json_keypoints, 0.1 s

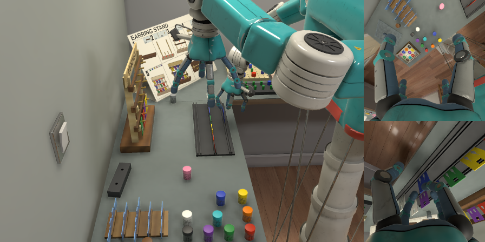R 302 -361 84, 17 -2 -99, 97 -15 17, 72, tips 0 -58 123, 1 0 119, 0 28 123, -30 0 123. L 456 120 428, 0 0 -100, 1 -100 0, 126, tips 0 73 123, 73 0 123, 0 -73 123, -73 0 123. Base. Camera 559 861 812, -5 -84 -54, -100 8 -3
{"right": {"points": [281.8, -358.4, 202.2, 256.9, -353.9, 76.2, 346.4, -367.9, 91.6], "thumb": [0.0, -57.6, 123.4], "index": [1.1, 0.0, 118.7], "middle": [0.0, 27.7, 123.1], "ring": [-29.9, 0.0, 123.0]}, "left": {"points": [456.1, 119.8, 548.2, 457.1, 46.7, 428.2, 455.0, 192.8, 428.2], "thumb": [0.0, 72.7, 123.1], "index": [72.8, 0.0, 123.1], "middle": [0.0, -72.8, 123.1], "ring": [-72.8, 0.0, 123.1]}, "base": [0.0, 0.0, 0.000]}

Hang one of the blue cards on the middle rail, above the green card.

{"right": {"points": [296.4, -359.6, 195.0, 262.4, -355.0, 71.1, 353.0, -368.3, 79.9], "thumb": [0.0, -57.4, 123.1], "index": [1.0, 0.0, 119.1], "middle": [0.0, 28.0, 123.2], "ring": [-30.0, 0.0, 123.0]}, "left": {"points": [456.6, 119.8, 548.0, 457.5, 46.7, 428.0, 455.4, 192.8, 428.0]}}
